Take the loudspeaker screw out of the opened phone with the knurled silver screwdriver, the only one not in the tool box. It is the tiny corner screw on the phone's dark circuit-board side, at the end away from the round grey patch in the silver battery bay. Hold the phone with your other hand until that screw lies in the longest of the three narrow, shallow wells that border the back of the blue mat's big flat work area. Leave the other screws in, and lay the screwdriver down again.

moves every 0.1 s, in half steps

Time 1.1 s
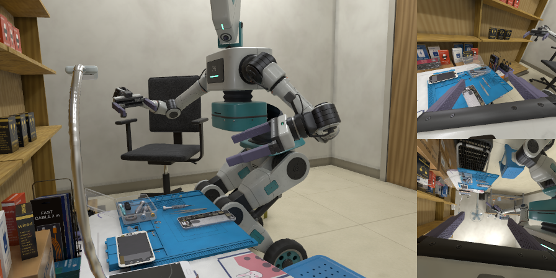C509 R428520583552525418585491552128e451525680 L514544468411535528519472594128e599537518

R500500500500500500497 L500500500500500500497
R503502497501500497500 L497500503496506499500
R507504489502502493492 L492502507487514500490
R512506481504504488500 L482504510478522503500
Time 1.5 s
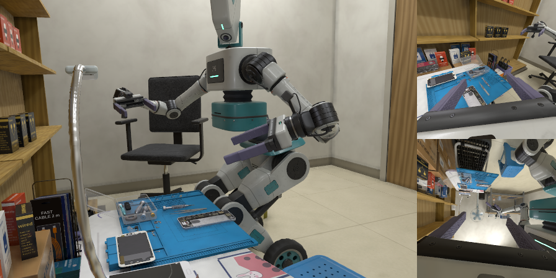C509 R429521582552524418585488551120e451526680 L513544469413536532526478594118e599537516

R518510477505504484493 L477506514470532504493
R520512472506506479500 L474506517465538502500
R524514464508506474491 L474506517463540502493
R526516459509508471500 L474508517461540503500
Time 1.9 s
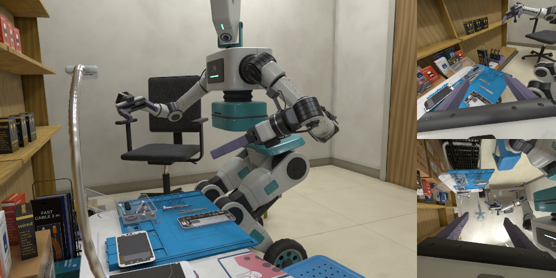C509 R434524575553520417584470546104e453529679 L507546473423545545552504585104e595535507

R528516459509508471492 L474508517461540503493
R528516459509508471500 L474508517461540503500
R528516459509508471492 L474508515461540503493
R528518459509508471500 L474508515461540503500
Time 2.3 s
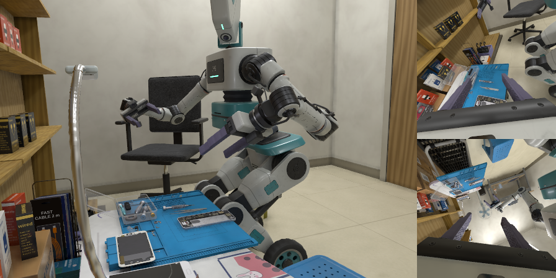C509 R440527565551514415577449538088e456533676 L501548476437558551575528561090e590532498

R528518459509508471492 L475508513461540503493
R527516457509508471500 L475508513461540505500
R526516457509508471492 L472508512461540505493
R526518459509508471500 L474508511463540502500
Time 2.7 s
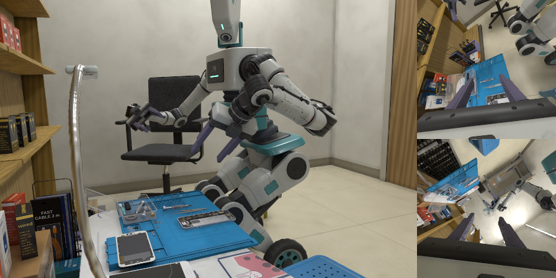C509 R446531556549509413566431530072e458537673 L496550479451572550587543524076e585527490

R528518459509508470492 L474508509461540503493
R528518459509508470500 L474508509461540503500
R526516459509508471492 L474506509461540503493
R526518459511508471500 L473506507461540505500
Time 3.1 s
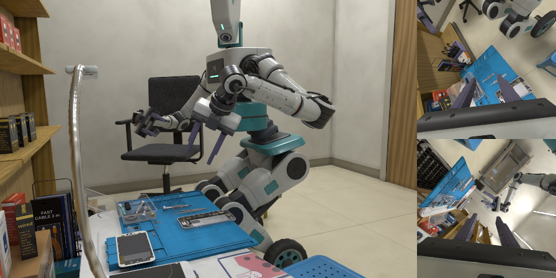C509 R452535547545505411550416521056e462541670 L490551481464584539587545483062e580520482

R526518457509508471492 L473506507463540504493
R527516457509508471500 L471506508463540504500
R528518459511510471492 L471506508461540505493
R526518459509510471500 L470506506461540505500
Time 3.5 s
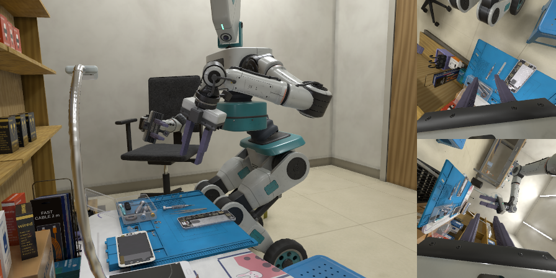C509 R458539538540502408531405511040e465544666 L484553483471593523575537445048e576511476

R526518457509508471493 L470504504461540505493
R526518459509506471500 L468504505461540505500
R523518462510508473495 L468504507461540505494
R521516468509508478500 L468504507463538504500
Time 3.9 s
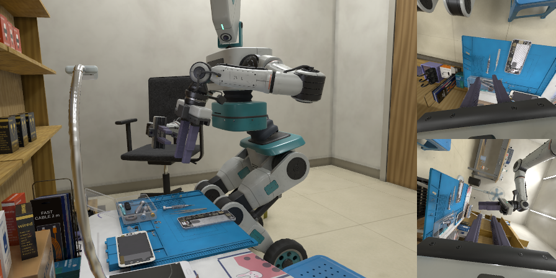C509 R463543529535501406511401503028e468546662 L477554484473596503552517417035e569500470

R518512473506506481500 L470502506465538503497
R514508478504504486500 L474502505472532503500
R509508484503502490500 L480502505480522503500
R506504492502502493500 L488500502487512500500
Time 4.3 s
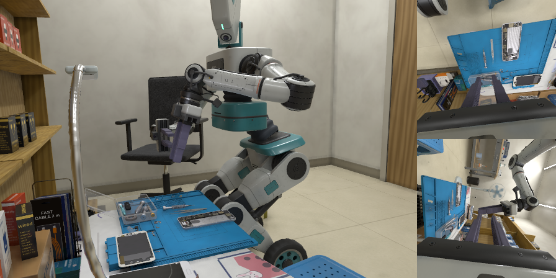C509 R466545524533500405501400500028e469547659 L472554485471595491533501406032e562505470

R503502497501500497497
R500500500500500500497 L500500500
R498500501500500500497
R500500500500500500497
